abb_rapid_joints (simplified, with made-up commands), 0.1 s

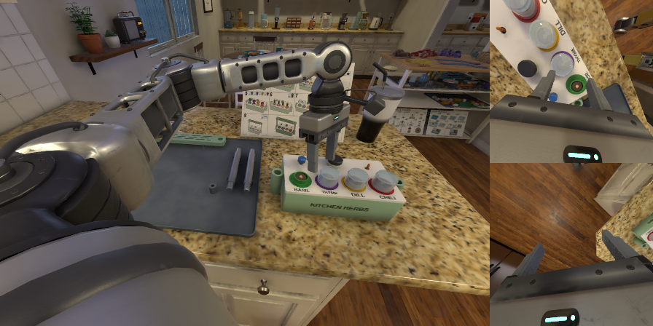R joints 152 56 -126 97 -57 105 -146, 380 -320 340, 0 0 -100, 0 100 0, 110. L joints 90 47 -81 94 100 -91 133, 470 185 155, -2 -22 -98, -100 9 0, 59. Torso joints 471. Base. Head 46 40. Camera 99 61 439, 53 55 -64, 72 -69 0
T_ROB_R: MoveAbsJ [152.2,56.4,-125.7,96.9,-57.0,105.2,-145.5], v10, fine, tool0;
T_ROB_R: g_MoveTo 110.0;
T_ROB_L: MoveAbsJ [90.0,47.2,-80.9,94.4,100.3,-90.6,132.9], v10, fine, tool0;
T_ROB_L: g_MoveTo 59.5;
Set_torso [471.1];
Set_base [0.0,0.0,0.0];
Set_head [46.1,40.0];

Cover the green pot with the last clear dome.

T_ROB_R: MoveAbsJ [152.2,56.4,-125.7,96.8,-57.0,105.3,-145.6], v10, fine, tool0;
T_ROB_L: MoveAbsJ [91.0,56.7,-81.4,103.3,102.5,-90.8,132.5], v400, fine, tool0;
